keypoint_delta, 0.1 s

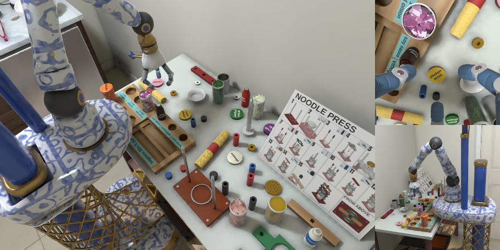R -186 696 815, 4 100 -1, 77 -3 64, 60, tips 0 -38 146, 33 19 147, -33 19 146. Base. Camera 878, -8 77 64, 99 10 0

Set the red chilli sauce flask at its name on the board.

R550501502513501502501500492t500504500i496498500m504498500 B500500500
